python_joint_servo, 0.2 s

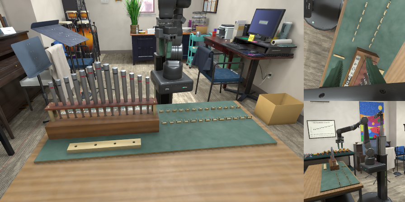R joints 16 14 87 0 78 55, 427 -176 342, 0 0 -100, 95 32 0, 46. Torso joints 479. Base. Camera 1214 -416 541, -85 19 -48, 22 98 0
arm.servo_j([0.285, 0.249, 1.527, 0.000, 1.360, 0.961])
arm.gripper.move(0.046)
torso.move(0.479)
base.move(0.000, 0.000, 0.000)

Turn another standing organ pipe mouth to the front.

arm.servo_j([0.153, 0.200, 1.591, 0.006, 1.345, 1.091])
